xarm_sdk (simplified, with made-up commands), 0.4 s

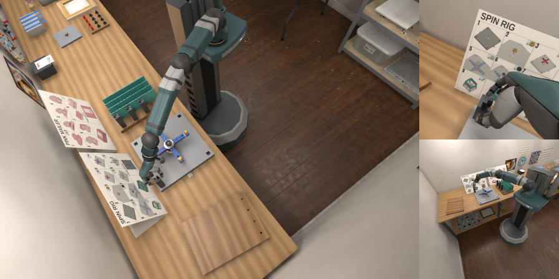R 291 -762 929, 39 4 -92, -29 -94 -16, 28, tips 15 16 124, 17 75 126, 7 44 67. Base. Camera 777 -798 2100, -32 28 -90, 77 63 -8
arm.set_servo_cartesian([291.2, -761.8, 929.0, -170.1, -20.9, -20.4])
arm.set_gripper_position(252)
arm.move_thumb(14.6, 16.1, 124.3)
arm.move_index(17.4, 75.4, 125.7)
arm.move_middle(6.7, 43.7, 66.7)
base.move(0.0, 0.0, 0.0)

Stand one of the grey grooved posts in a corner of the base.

arm.set_servo_cartesian([291.5, -761.8, 966.2, -170.1, -20.9, -20.4])
arm.set_gripper_position(261)
arm.move_thumb(15.4, 16.0, 124.2)
arm.move_index(16.1, 77.4, 125.7)
arm.move_middle(6.7, 43.3, 74.2)
